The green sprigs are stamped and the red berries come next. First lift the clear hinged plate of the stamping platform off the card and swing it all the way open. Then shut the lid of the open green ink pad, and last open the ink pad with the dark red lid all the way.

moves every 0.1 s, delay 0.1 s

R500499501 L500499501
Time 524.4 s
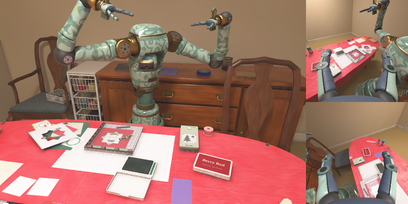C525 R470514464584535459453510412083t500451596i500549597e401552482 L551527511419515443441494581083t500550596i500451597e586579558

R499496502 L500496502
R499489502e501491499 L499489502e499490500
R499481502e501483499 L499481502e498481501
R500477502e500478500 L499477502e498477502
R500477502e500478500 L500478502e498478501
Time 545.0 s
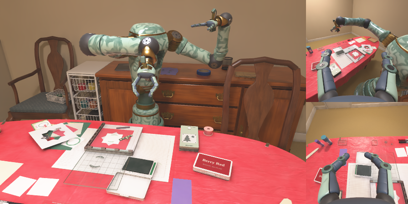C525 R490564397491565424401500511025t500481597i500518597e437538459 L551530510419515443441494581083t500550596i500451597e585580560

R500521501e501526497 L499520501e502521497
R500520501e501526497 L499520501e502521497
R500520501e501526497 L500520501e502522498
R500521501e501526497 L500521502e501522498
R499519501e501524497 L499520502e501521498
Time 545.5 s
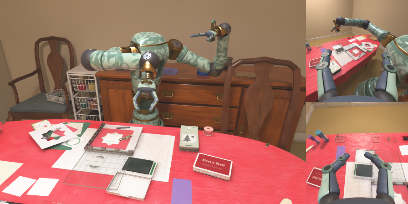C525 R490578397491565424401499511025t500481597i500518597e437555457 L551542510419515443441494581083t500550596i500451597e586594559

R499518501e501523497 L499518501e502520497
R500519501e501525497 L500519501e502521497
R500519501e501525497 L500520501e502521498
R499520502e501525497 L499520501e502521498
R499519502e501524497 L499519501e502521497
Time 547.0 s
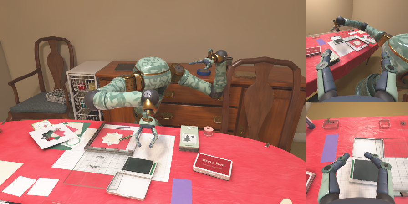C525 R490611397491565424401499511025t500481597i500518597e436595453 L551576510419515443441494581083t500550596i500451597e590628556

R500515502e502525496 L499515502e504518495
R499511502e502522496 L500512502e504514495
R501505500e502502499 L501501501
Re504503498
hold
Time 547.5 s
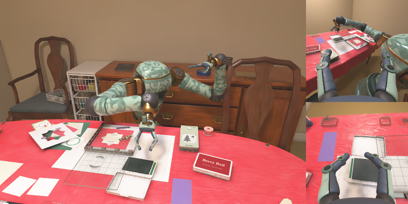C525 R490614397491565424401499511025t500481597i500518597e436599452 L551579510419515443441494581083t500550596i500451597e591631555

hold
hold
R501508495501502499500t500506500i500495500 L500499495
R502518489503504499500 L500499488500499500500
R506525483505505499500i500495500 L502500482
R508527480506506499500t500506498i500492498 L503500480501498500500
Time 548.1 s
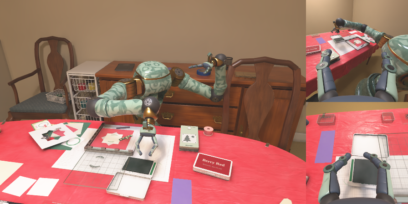C525 R490617395489566426401500514018t500485597i500515597e438601451 L551578508420515442441494581083t500550596i500451597e591631554

R497489509498498501500t500513494i500482492 L500500501500500500500
Rt500519490i500474485
Rt500516491i500477485
Rt500511493i500483489 L501500501
Ri500485490
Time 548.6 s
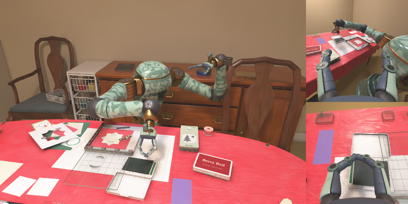C525 R490618394489567426401500515000t500496593i500502592e438601451 L551578507420515442441494581083t500550596i500451597e591631553

Rt500491503i500512505 L501499501
L502499497499498501500
Rt500491503 L506499489499494501500e498502495
Rt500496501 L510500480499490502500e497504491
L514499472498485503500e495505489
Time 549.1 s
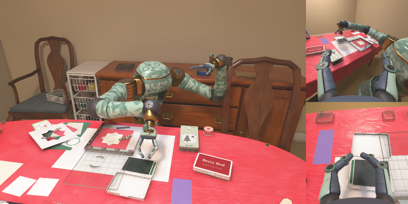C525 R490618394489567426401499515014t500487596i500512597e438601451 L553578502425513436435494575083t500550596i500451597e591631551

L518498464497481504500e494506486
L522499459497479504500e493506483
Rt500501500i500499500 L526500456496476504500e491507481
L528501455496474504500e490506481
L529502456496473503500e489506480
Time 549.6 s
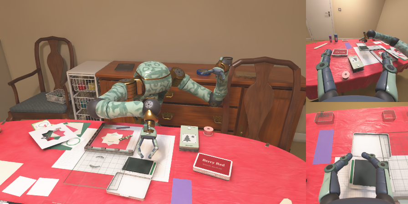C525 R490618394489567426401500515014t500487596i500512597e438601451 L567578479456503410410492543083t500550596i500451597e587634542

L529502459496473501500e487506479
L527502464495474499500e487505479
L524502469495476498500e487505481
L521501474496478498500e487504483
L517500480496480497500e488502485
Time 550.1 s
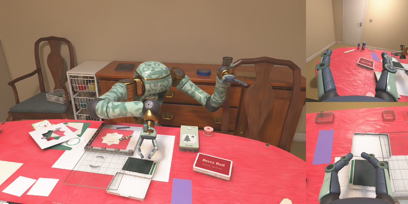C525 R490618394489567426401500515013t500488596i500512597e438601451 L582579459501495400400494499083t500550596i500451597e580637532

L512499485496483496500e490503487
L509499489497487496500e491502489
L506498493498491497500
L503498497499495498500
L501499500499498499500
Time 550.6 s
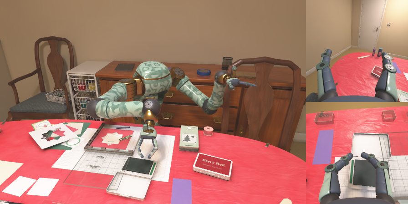C525 R490618394489567426401500515013t500488596i500512597e438601451 L587579453522490403402500478083t500550596i500451597e576637527

hold
hold
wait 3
L500499503
hold
hold
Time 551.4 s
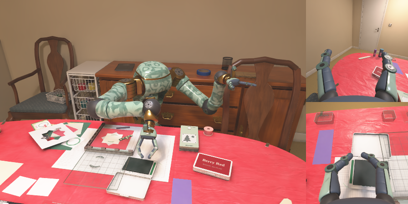C525 R490618394489567426401500515013t500488596i500512597e438601451 L587579454522489403403500477083t500550596i500451597e576638527

L500499501
hold
R502505497501501499500
R506517488504504499500
R508525482506506498500
R507527483506506498500
R504524488506505498500
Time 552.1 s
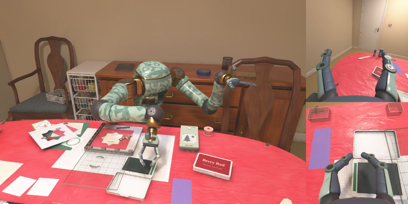C525 R493626388486572432402501521013t500488596i500512597e445604449 L587579453522490403403500477083t500550596i500451597e576638527

R502520493505503499500
R501515497504502499500
R501511500
R501507501
R503503501
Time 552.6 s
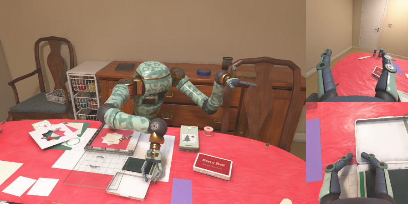C525 R494635385484577438403501525013t500488596i500512597e448606449 L587579454522489403403500477083t500550596i500451597e576638527

R506503500500499500500
R509503500500497500500
R511503499500496500500i500496500
R513503499500495500500
R514503498500494500500i500493499
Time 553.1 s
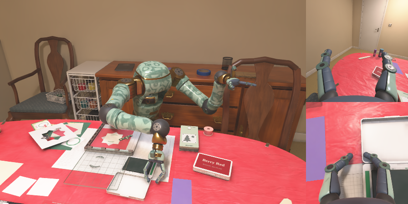C525 R497635385486576437403500522018t500488596i500517597e451606448 L587579454522489403403500477083t500550596i500451597e576638527

R515504498501493500500i500488499
R515503498501494499500i500484498
R514503498500494499500i500483498
R512503498500495499500i500485497
R509503500500496499500i500488498
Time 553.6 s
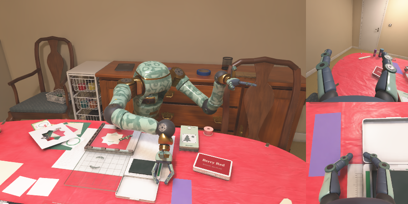C525 R505636383493576436401500511013t500488596i500512597e456606448 L587579453522490403403500477083t500550596i500451597e576638527

R506502500500497500500
Ri500496500
Ri500500501
Ri500503501
Ri500504502
R500499501i500506502
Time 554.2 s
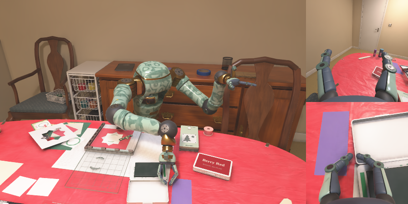C525 R507636383495576435400500508005t500488596i500504594e457606447 L587579453522489403403500477083t500550596i500451597e576638527

R499496500498499500500i500507503
R499494495495497500500i500509503
R499495488493496500500
R498497481493496500500i500503500
R498499478493497501500
R499500479493498501500
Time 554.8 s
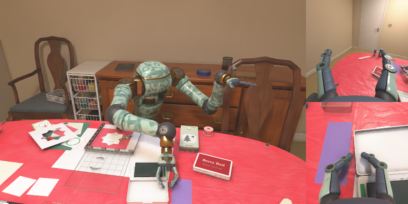C525 R507634376499570428400501502014t500488596i500512597e459607447 L587579453522489403403500477083t500550596i500451597e576638527

R500501483494499500500
R500502489496500500500
Ri500499500
R500500501
Rt500504500i500495500
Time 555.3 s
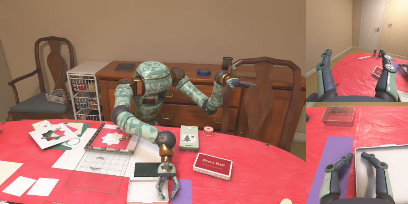C525 R507635369499564423400500501013t500488596i500512597e462608447 L587579453522489403403500477083t500550596i500451597e576638527

Ri500495500
Rt500505500i500495500
Rt500505500i500495500
Rt500505500i500495500
Rt500505500i500495500
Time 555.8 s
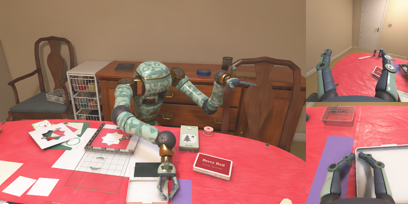C525 R507636369499564423400500501002t500493596i500506597e463608447 L587579453522489403403500477083t500550596i500451597e576638527

Rt500501499i500497499
Rt500505497i500491495
hold
Rt500507497i500490495
Rt500506498i500494498
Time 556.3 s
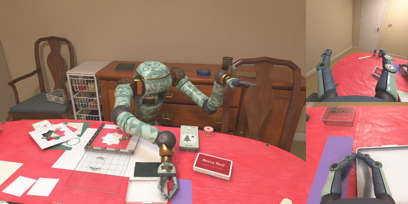C525 R507636369499564423400500501000t500495596i500503596e462608447 L587579453522489403403500477083t500550596i500451597e576638527

R499500502t500504499
Rt500504498i500494497
Rt500505497i500493496
Rt500506497i500492496
Rt500507497
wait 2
R500498502500500506500t500503498i500496497
R500496502500500513500t500497500i500503500
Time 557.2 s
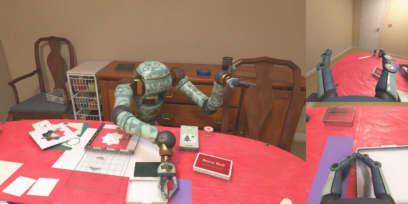C525 R507635369497564423400497501000t500495596i500502596e463607447 L587579453522489403403500477083t500550596i500451597e576638527

R500496501500500517500t500493500i500509501
R500498502499500518500t500493500i500509501
R500499502499500517500
R500500502500500516500
R500502502500500510500
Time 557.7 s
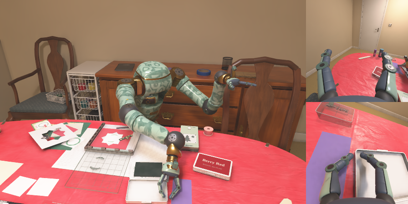C525 R507635369477559423406466501012t500488596i500511597e473606448 L587579453522489403403500477083t500550596i500451597e576638527

R500503502t500504500i500495500
R499503502i500495500
R499502502t500504500
Rt500505500i500495500
Ri500495500
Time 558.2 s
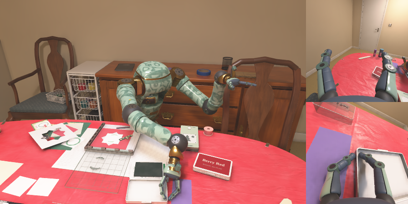C525 R507636369476558423407463501003t500493596i500507597e474607449 L587579454522489403403500477083t500550596i500451597e576638527

R499500502t500504500i500495500
Rt500502499i500496498
Rt500505497i500490494
Rt500507496i500487492
Ri500488493
Ri500489495
Rt500507497
R499497502497500501500i500490495
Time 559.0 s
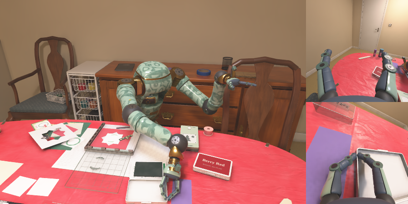C525 R507636369476558423407463501000t500495596i500504596e474607449 L587579454522489403403500477083t500550596i500451597e576638527

R499495502493500501500t500506497
R499492503488500500500t500503498i500494497
R500489504484500500500t500503499e490497500
R499487505485500500500i500494498e493493499
R500485506488500500500e495492500
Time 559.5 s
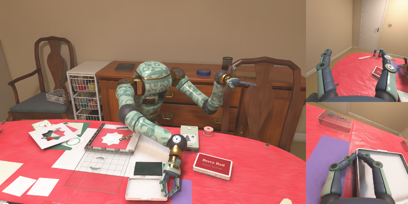C525 R507632369475540412407464509000t500494596i500504597e469605448 L587579453522489403403500477083t500550596i500451597e576638527

R500484508490500500500e496490500
R500484509491500501500e498489500
R499484510494500501500e496488501
R499485512e496490500
R500487513e495492501
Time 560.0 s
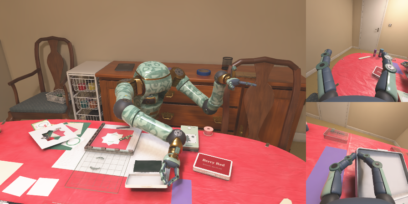C525 R507625373475528407407465514000t500494596i500504597e466600448 L587579453522489403403500477083t500550596i500451597e576638527

R500488513e496493501
R500490512
R500493510
R500496507
R499498503
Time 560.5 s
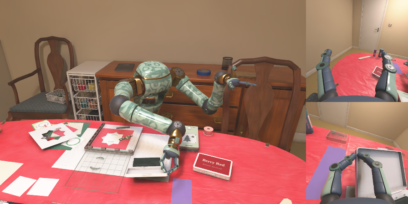C525 R507620379475528407407465514000t500494596i500504597e462596448 L587579453522489403403500477083t500550596i500451597e576638527

hold
hold
R500498501506500500500
R500497501513500500500
R500497501518500500500
R500497501520500500500i500495497
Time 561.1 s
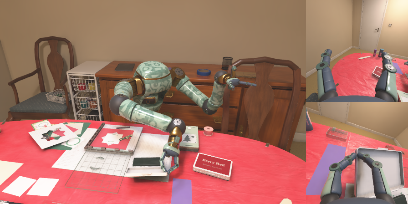C525 R507620379475537410408463511000t500494596i500504597e462595448 L587579453522489403403500477083t500550596i500451597e576638527

R500497500520500500500i500496498
R500497500520500500500
R499498500519500500500
R499498501516500500500
R500499501509500500500t500503499
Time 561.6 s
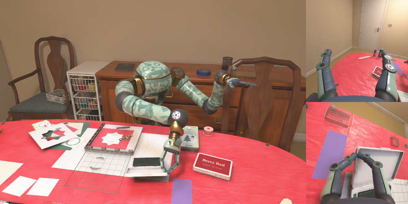C525 R507619378475569432408462495000t500494596i500505597e470592449 L587579453522489403403500477083t500550596i500451597e576638527

R500499502
hold
Ri500497498
hold
Ri500497499
Rt500505498i500494498
R500500501497499500500
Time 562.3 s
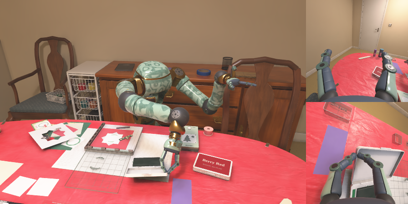C525 R507619378475573436408462493000t500494597i500505596e471592449 L587579453522489403403500477083t500550596i500451597e576638527

R501502501493500500500
R502502502489500500500
R503502503486500500500
R502502504484500500500
R502501506482500500500
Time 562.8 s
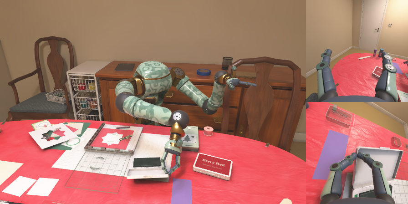C525 R508621378475560424408462500000t500495596i500505597e466593449 L587579453522489403403500477083t500550596i500451597e576638527

R501501508481500500500
R501499509482500500500
R500497510482500499500
R500496511482500499500
R500496511483500500500i500494498
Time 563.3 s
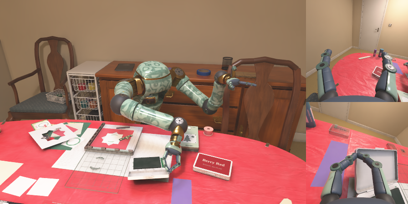C525 R509620382476534409407464512000t500496596i500503596e462595448 L587579453522489403403500477083t500550596i500451597e576638527

R500497509487500500500t500504498i500493497
Rt500505498i500491496
Rt500506497i500490495
Rt500507497i500489494
Rt500508496i500488493
R496498501503500498500t500506497i500490495
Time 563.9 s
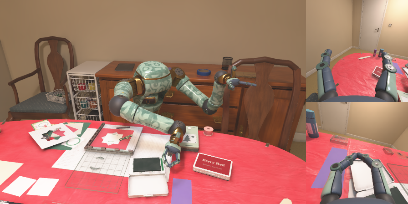C525 R509619385476517404407467518000t500496596i500503596e461596448 L587579453522489403403500477083t500550596i500451597e576638527

R488498500508498494500t500501499i500497498
R481497498512497490500t500493500i500507500
R477496497515496487500t500491500i500510500
R474497497518495485500
R472499497519494484500
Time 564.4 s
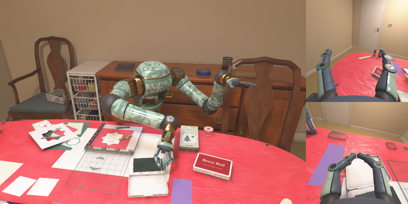C525 R500619383485539409402480508008t500489596i500509596e447595449 L587579453522489403403500477083t500550596i500451597e576638527

R471500497520494484500t500499500i500502500
R470502496521495484500t500501500
R471503496520495484500
R473504497518495484500
R476505497516495486500
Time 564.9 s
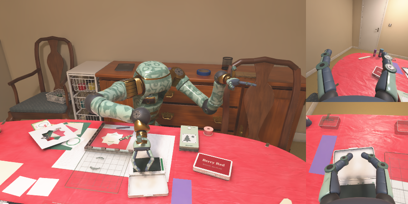C525 R486621381508569428400507496013t500488596i500512596e435596453 L587579453522489403403500477083t500550596i500451597e576638527

R480505498514496488500
R487503499510497492500
R494500501
R499499502
hold
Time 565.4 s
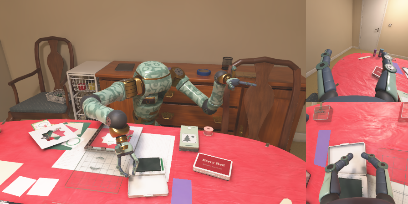C525 R478623380525580445404526493013t500488596i500512596e430597455 L587579453522489403403500477083t500550596i500451597e576638527

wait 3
R501498502
R502498502
hold
hold
R500499501
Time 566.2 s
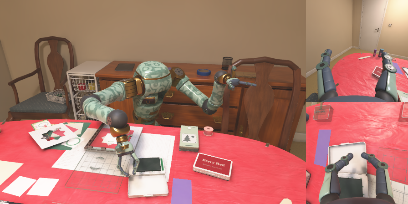C525 R478623380525580445404526494013t500488596i500512596e430597455 L587579453522489403403500477083t500550596i500451597e576638527

R499501499501500499500
R496511490507498496500
R493521482513496492500
R495522486512496492500
R498518495508497494500
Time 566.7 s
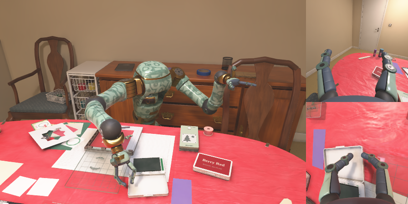C525 R476631374535584459407535494013t500488596i500512596e438600451 L587579453522490403403500477083t500550596i500451597e576638527

R499513500504498497500
R500510502502499500500
R500506502
R500502502t500504500i500496500
R500500502500500500500
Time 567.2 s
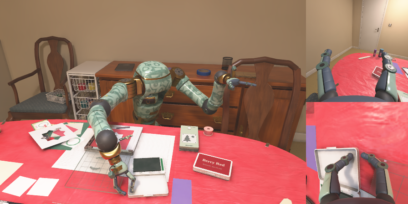C525 R476636374537585463408538494011t500489596i500511596e441602450 L587579453522489403403500477083t500550596i500451597e576638527

Rt500504501i500497501
Rt500504501i500497501
R501499502t500505500i500496501
Rt500506499i500496500
Rt500503499i500498500
